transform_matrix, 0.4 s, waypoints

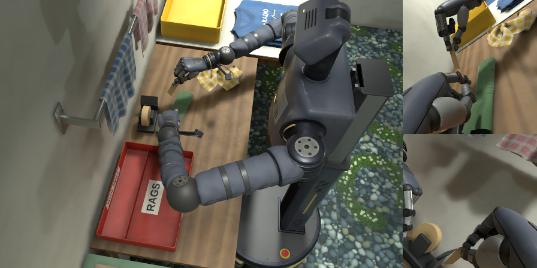R 480 -221 926, 64 34 -69, 61 33 72, 0, tips 14 40 125, 16 52 126, 7 45 62, -10 43 56, -22 42 51. L 470 -58 857, 4 -25 -97, -17 95 -26, 0, tips 32 -78 94, 29 -110 121, 5 -40 64, -10 -38 59, -22 -37 55. Base. Camera 316 765 2099, 3 -54 -84, -99 -10 3
right matrix: -0.469 0.612 0.637 0.480 0.883 0.326 0.337 -0.221 -0.002 0.721 -0.693 0.926; gripper: 0.000; thumb: 0.014 0.040 0.125; index: 0.016 0.052 0.126; middle: 0.007 0.045 0.062; ring: -0.010 0.043 0.056; little: -0.022 0.042 0.051
left matrix: -0.985 -0.170 0.041 0.470 -0.175 0.952 -0.253 -0.058 0.004 -0.256 -0.967 0.857; gripper: 0.000; thumb: 0.032 -0.078 0.094; index: 0.029 -0.110 0.121; middle: 0.005 -0.040 0.064; ring: -0.010 -0.038 0.059; little: -0.022 -0.037 0.055
base: 0.000 0.000 0.000

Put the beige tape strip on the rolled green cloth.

right matrix: -0.051 0.647 0.761 0.454 0.999 0.039 0.033 -0.208 -0.008 0.762 -0.648 0.891; thumb: 0.016 0.060 0.117; index: 0.020 0.034 0.117; middle: 0.007 0.045 0.063; little: -0.021 0.041 0.052
left matrix: -0.985 -0.170 0.041 0.470 -0.175 0.952 -0.253 -0.058 0.003 -0.256 -0.967 0.857; index: 0.029 -0.109 0.121; little: -0.021 -0.037 0.055
